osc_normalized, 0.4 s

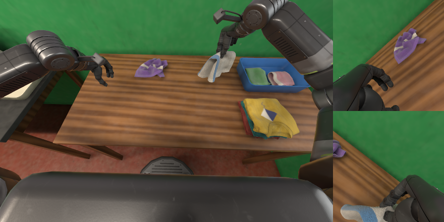R 566 -221 248, 0 0 -100, 100 -1 0, 0, tips 7 34 124, 23 46 124, 7 53 127, -11 43 56, -22 42 51. L 455 273 190, 0 0 -100, -99 11 0, 37, tips 15 -21 124, 24 -73 125, 6 -73 125, -10 -40 66, -22 -39 60. Base. Camera 80 4 567, 50 1 -86, 2 -100 0

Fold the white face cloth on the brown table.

[0.002, -0.005, -0.002, 0.000, 0.000, 0.000, 1.00, 0.000, 0.000, 0.000, 0.000, 0.000, 0.000, 0.000, 0.000, 0.000, 0.000, 0.000, 0.000, 0.000, 0.000, 0.000, 0.000, -0.003, 0.001, 0.000, 0.000, 0.000, 0.22, 0.000, 0.000, 0.000, 0.000, 0.000, 0.000, 0.000, 0.000, 0.000, 0.000, 0.000, 0.000, 0.000, 0.000, 0.000, 0.171, -0.732, 0.000]
